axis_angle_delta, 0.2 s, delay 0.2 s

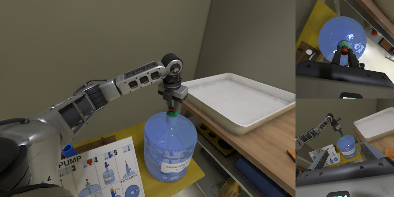R 321 -217 1153, 52 79 -33, 81 -58 -11, 110. L 530 199 948, 21 -5 -98, -13 -99 2, 21. Base. Head 34 32. Camera 114 51 1266, 70 48 -53, 57 -82 0

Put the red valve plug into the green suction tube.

left position: 0.0 0.0 -0.5; rotation: -0.03 -0.35 0.94 0.3; gripper: 1.9
base: 0.0 0.0 0.0
head: -0.1 0.0
